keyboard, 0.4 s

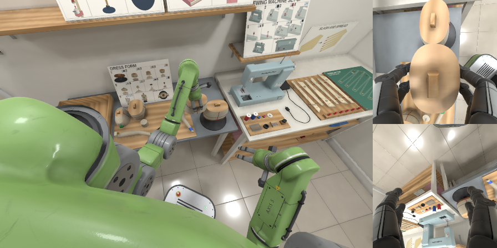R 301 567 171, 15 93 34, -92 0 40, 126, tips 18 -74 147, 18 74 147, -18 74 147, -18 -74 147. L 56 578 499, 19 96 20, 21 16 -96, 75, tips 19 45 147, 18 -47 147, -18 -47 146, -18 45 147. Base. Camera 1595, 0 85 52, 100 0 0

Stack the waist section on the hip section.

L> d88 r17 w30 k3 e2 l1 x15
